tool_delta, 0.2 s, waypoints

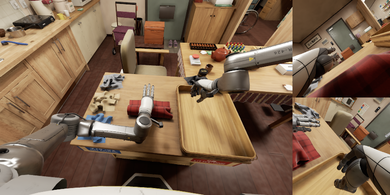R 273 504 410, 0 100 0, -31 0 95, 26, tips 15 29 134, 25 71 136, 7 72 135, -11 72 132. L 22 609 448, 7 81 58, -8 58 -81, 39, tips 31 -105 101, 29 -155 105, 5 -166 110, -19 -156 105. Base. Camera 642, 0 78 63, 100 0 0

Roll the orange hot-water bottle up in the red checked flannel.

R500500500500500500501t500499500i500501499m500500500r500500500 L501526485500500500500t500500500i500500500r500500500 B500500500
